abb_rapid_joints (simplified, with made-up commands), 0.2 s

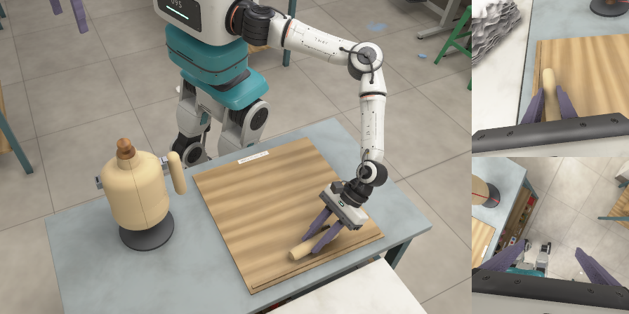R joints 143 31 -113 91 -47 97 -127, 411 -158 428, 0 0 -100, 0 -100 0, 128. L joints 96 112 -129 73 -35 44 -86, 283 677 35, 59 -15 -79, -25 -97 0, 31. Torso joints 378. Base. Camera 865 951 1078, -47 -46 -75, -70 71 0
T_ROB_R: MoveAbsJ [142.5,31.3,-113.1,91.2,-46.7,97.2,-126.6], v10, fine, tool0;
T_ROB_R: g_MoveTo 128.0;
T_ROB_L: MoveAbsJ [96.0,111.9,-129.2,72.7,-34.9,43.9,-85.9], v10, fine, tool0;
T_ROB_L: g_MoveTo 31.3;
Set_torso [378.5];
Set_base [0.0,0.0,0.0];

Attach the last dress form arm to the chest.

T_ROB_L: MoveAbsJ [95.7,111.9,-128.8,72.8,-35.0,43.9,-85.8], v10, fine, tool0;
T_ROB_L: g_MoveTo 21.3;
